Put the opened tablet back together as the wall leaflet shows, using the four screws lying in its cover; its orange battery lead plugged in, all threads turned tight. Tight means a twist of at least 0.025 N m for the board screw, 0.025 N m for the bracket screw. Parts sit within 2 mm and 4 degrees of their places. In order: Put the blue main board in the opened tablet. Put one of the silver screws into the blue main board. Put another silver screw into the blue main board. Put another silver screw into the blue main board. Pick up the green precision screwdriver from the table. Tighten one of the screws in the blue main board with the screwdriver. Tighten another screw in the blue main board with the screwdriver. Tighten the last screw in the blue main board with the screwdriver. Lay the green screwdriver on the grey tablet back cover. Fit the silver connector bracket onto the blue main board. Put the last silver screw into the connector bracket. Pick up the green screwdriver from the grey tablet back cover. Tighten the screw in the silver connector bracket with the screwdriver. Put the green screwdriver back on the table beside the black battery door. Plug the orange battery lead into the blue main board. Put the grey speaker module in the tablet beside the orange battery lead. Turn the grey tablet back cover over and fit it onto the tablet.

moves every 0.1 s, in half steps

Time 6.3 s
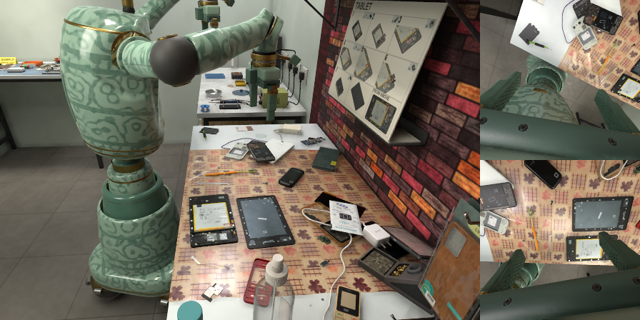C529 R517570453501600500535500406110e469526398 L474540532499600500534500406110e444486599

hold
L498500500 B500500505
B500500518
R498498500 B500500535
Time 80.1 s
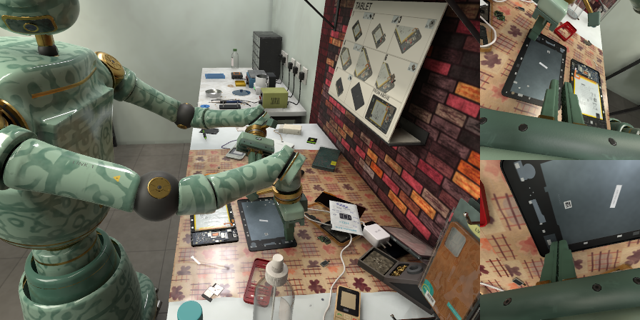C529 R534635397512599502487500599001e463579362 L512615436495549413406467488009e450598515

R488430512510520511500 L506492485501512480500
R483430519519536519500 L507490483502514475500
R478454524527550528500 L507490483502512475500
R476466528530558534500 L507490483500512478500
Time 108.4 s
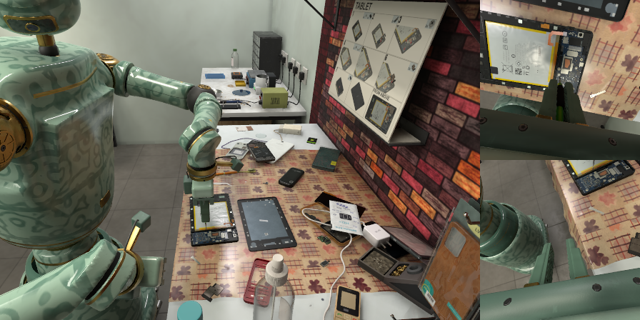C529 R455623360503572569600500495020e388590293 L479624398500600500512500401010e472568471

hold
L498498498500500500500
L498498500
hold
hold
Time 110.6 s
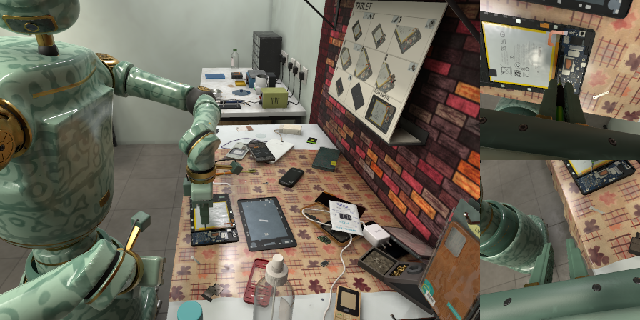C529 R455623360503573569600500495020e388590293 L478626399500600500500500400010e472571471

R500500500 L500512502500612502500
L500512502502616502500
L500514500502620502500e487536496
L498514500502620502500e485538494
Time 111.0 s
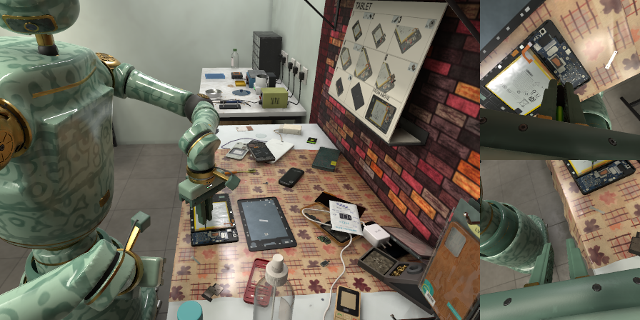C529 R455623360503573569600500495020e388590293 L478626399500600500427500432010e470576471

L498514502502618500500e485538494
L500514502502618500500e485536496
L500514502502618502500e487534494
L500514502502618502500e485532492
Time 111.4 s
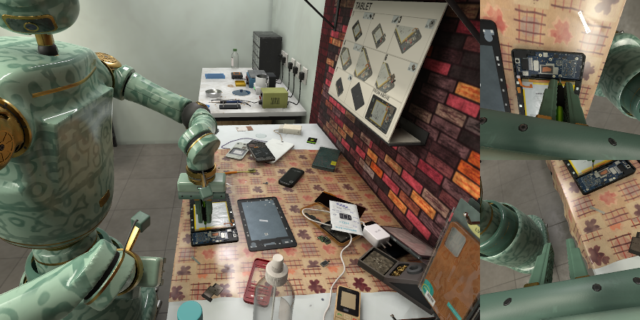C529 R455623360503573569600500495020e388590293 L478626399500600500401500511010e468582470

L500514502502618502500e483534493
L500514502502618500500e483534493
L500514502502618500500e483534493
L500514502502618502500e480534491
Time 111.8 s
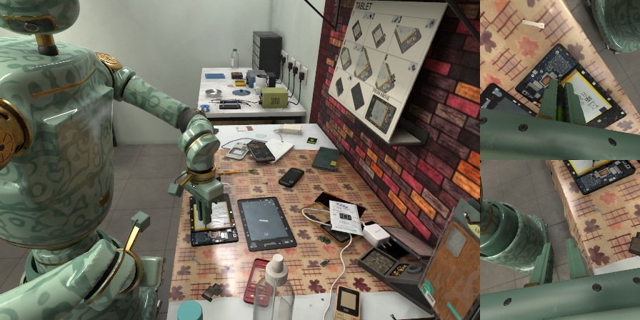C529 R455623360503573569600500495020e388590293 L478626399500600500442500582010e465587468

L500514502502618502500
L500514502502616500500e489518498
L500514502500618500500e492514499
L500514502500618502500e494510501
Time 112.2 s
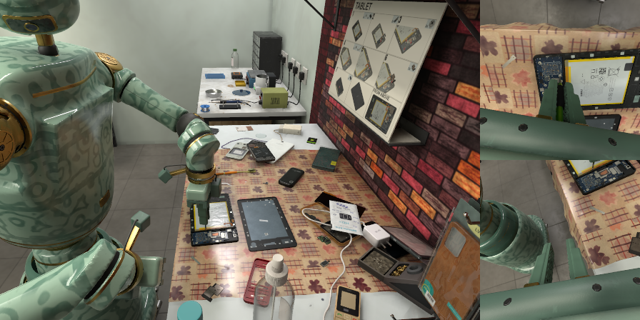C529 R455623360503573569600500495020e388590293 L478626399500600500523500597010e464590467

L500514502502618502500e492514499
L500514502502618500500e494510501
L500514500502618502500e496508503
L500514502500618502500e496508501
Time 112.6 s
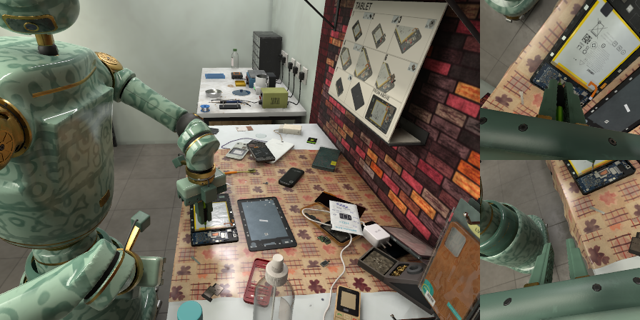C529 R455623360503573569600500495020e388590293 L478626399500600500588500547010e464590467

L500514500500618502500e488520498
L500514500500610502500e481528493
L500514500500570500500
L500514500500528500500
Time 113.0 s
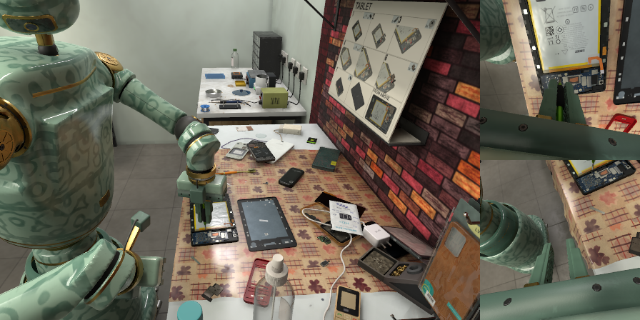C529 R455623360503573569600500495020e388590293 L478626399500600500597500477010e462592466

hold
hold
L500504500
L500496500500492500500
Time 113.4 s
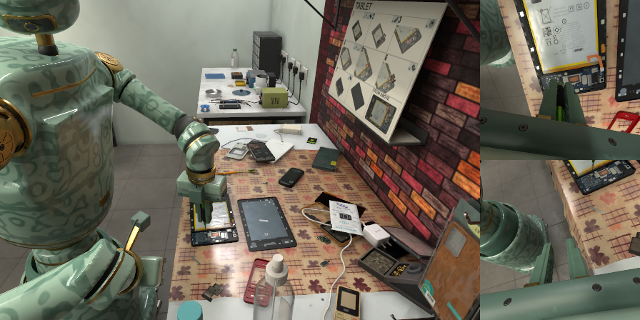C529 R455623360503573569600500495020e388590293 L478626399500600500597500475010e462592466

L500494500498452500500
L498494500498408500500
L498496500498388500500e516474510
L500498500500384498500
